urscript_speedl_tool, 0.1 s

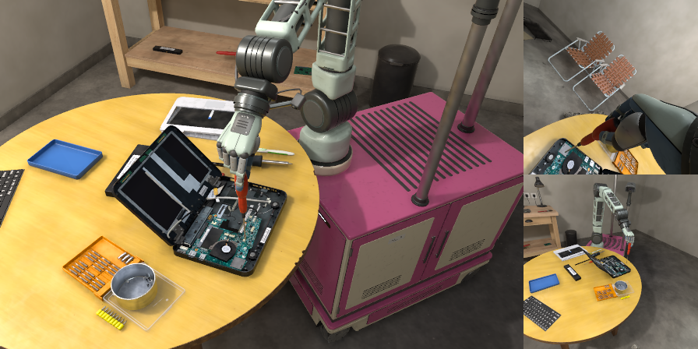R -32 530 601, -7 99 -9, -35 -11 -93, 3, tips 14 33 104, 16 62 108, 5 35 55, -8 32 49, -18 32 45. Camera 1523, 0 66 75, 100 0 0

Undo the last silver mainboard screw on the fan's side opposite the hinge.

speedl(in_tool([0.005, 0.003, 0.009, -0.01, -0.07, 0.95]), a=5)
rq_move(255)
set_thumb([0.000, 0.000, 0.000])
set_index([0.000, 0.000, 0.000])
set_middle([0.000, 0.000, 0.000])
set_ring([0.000, 0.000, 0.000])
set_little([0.000, 0.000, 0.000])
